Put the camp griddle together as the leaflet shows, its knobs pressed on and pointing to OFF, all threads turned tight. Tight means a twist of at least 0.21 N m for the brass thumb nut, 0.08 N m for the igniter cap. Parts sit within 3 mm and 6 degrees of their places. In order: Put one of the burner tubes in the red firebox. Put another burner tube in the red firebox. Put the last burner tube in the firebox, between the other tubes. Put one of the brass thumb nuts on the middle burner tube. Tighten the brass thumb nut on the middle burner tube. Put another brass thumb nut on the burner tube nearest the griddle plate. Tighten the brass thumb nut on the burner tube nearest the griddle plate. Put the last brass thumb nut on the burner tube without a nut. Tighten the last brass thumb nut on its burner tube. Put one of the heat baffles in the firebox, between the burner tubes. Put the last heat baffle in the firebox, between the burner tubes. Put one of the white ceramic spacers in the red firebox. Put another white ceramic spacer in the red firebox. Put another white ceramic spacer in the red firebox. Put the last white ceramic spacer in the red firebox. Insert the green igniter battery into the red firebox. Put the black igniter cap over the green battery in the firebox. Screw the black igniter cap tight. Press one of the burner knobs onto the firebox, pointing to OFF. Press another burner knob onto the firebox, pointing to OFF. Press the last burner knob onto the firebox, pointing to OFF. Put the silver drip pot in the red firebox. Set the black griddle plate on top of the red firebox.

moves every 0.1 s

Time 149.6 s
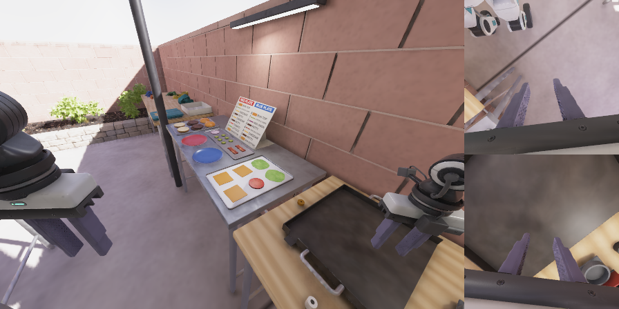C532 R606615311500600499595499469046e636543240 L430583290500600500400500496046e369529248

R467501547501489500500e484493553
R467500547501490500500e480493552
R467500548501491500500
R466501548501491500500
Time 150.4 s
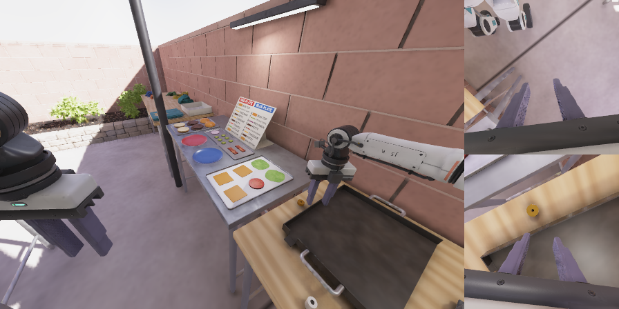C532 R576617352500600499600500498046e611542283 L430583290500600500400500496046e369529248

R474506535501493500500
R483508524501496500500
R493505513
R499502504501499500500
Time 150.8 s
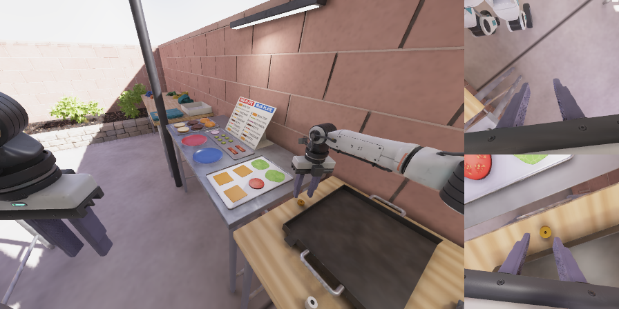C532 R569619361500600499600500503046e598544292 L430583290500600500400500496046e369529248

R501500500
hold
R501501500
R503508502
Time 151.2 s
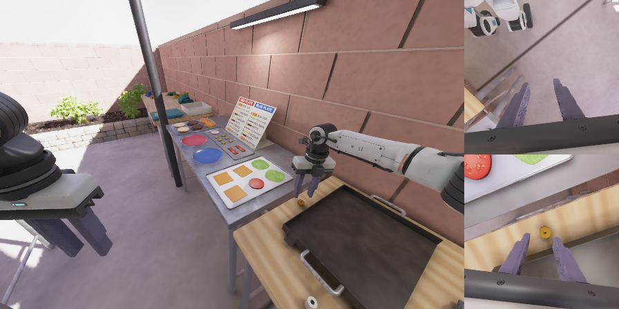C532 R570619361500600500600500504046e598544292 L430583290500600500400500496046e369529248

R505516503501500499500
R505522502
R504523502
R502520501
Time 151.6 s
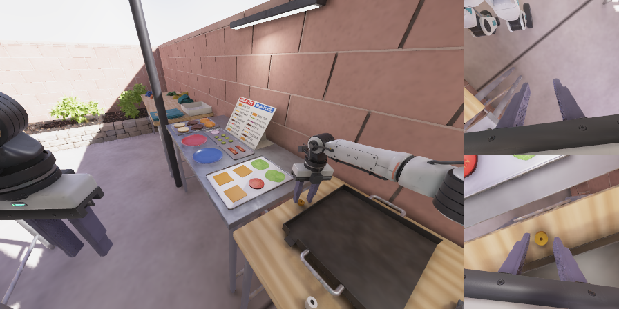C532 R571629362501600500600499504046e597548293 L430583290500600500400500496046e369529248

R500514500
R500508500
hold
hold
R499500500500500500460
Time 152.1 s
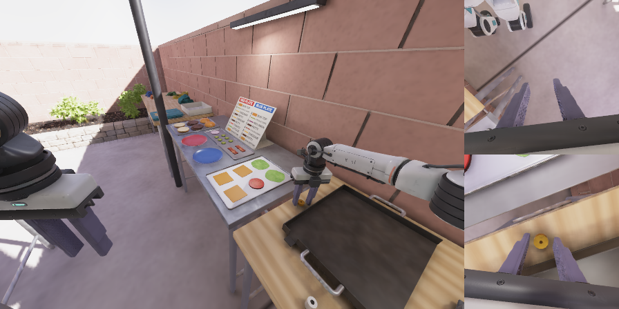C532 R571632362501600500600499504046e597550293 L430583290500600500400500496046e369529248

R500500500500500500460
R500500500500500500460
hold
R500500500500500500464
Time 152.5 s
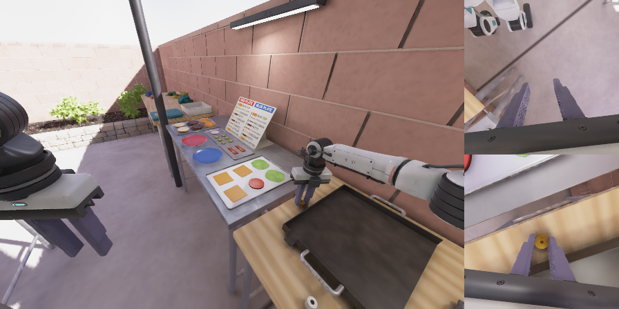C532 R571632362501600501600499504025e597550293 L430583290500600500400500496046e369529248

hold
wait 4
R501485498
R504471494500501500500
R514464482500504501500
